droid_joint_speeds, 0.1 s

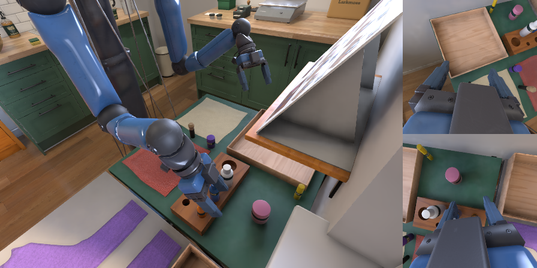R joints 7 17 100 13 -90 -25, 622 -234 131, 47 17 -87, 35 -94 1, 63. L joints 20 -3 131 30 -98 -38, 480 245 184, 56 -32 -77, -50 -87 0, 94. Torso joints 690. Base. Camera 781 -453 608, -49 55 -68, 79 61 -7

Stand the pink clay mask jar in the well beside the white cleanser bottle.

[-0.29, 0.51, -0.99, -0.01, 0.15, -0.31, 0.24, 0.00, 0.00, -0.01, 0.00, 0.00, 0.00, 0.00, 0.000, 0.000, 0.000, 0.00]
